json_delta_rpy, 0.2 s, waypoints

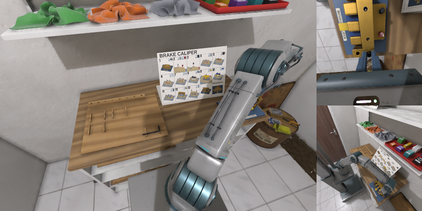R 376 -545 116, 2 0 -100, 100 2 2, 11. Base. Head -15 49. Camera -1 129 611, 64 -17 -75, -26 -96 0

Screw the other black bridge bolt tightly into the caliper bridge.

{"arm": {"position": {"x": -0.2, "y": 0.2, "z": -0.3}, "rotation": {"roll": 0.3, "pitch": 0.0, "yaw": -5.8}, "grip": 0.00}, "base": {"forward": 0.0, "left": 0.1, "turn_left": 0.0}, "head": {"pan": 0.1, "tilt": 0.0}}
